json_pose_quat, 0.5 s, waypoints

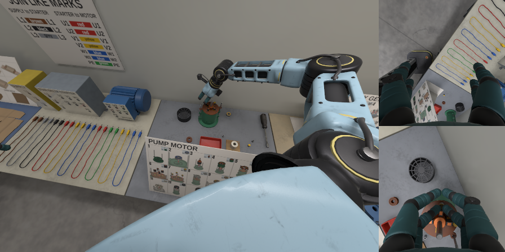R 550 -329 153, 30 15 -94, 52 -85 3, 0, tips 18 -8 131, 19 8 131, -19 8 131, -19 -10 131. L 399 383 354, 0 0 -100, 100 0 0, 112, tips 19 66 131, 19 -66 131, -19 -66 131, -19 66 131. Base. Head -26 57. Camera 116 -30 684, 48 -24 -84, -43 -90 0
{"right": {"position": [0.550, -0.329, 0.153], "rotation": [0.033, -0.948, -0.268, -0.170], "gripper": 0.000, "thumb": [0.018, -0.008, 0.131], "index": [0.019, 0.008, 0.131], "middle": [-0.019, 0.008, 0.131], "ring": [-0.019, -0.010, 0.131]}, "left": {"position": [0.399, 0.383, 0.354], "rotation": [0.001, -0.707, -0.707, 0.001], "gripper": 0.112, "thumb": [0.019, 0.066, 0.131], "index": [0.019, -0.066, 0.131], "middle": [-0.019, -0.066, 0.131], "ring": [-0.019, 0.066, 0.131]}, "base": [0.000, 0.000, 0.000], "head": [-0.450, 1.000]}

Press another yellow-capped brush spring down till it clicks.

{"right": {"position": [0.549, -0.329, 0.149], "thumb": [0.018, -0.003, 0.129], "index": [0.019, -0.001, 0.129], "middle": [-0.019, -0.001, 0.129], "ring": [-0.019, -0.002, 0.128]}, "head": [-0.447, 1.000]}
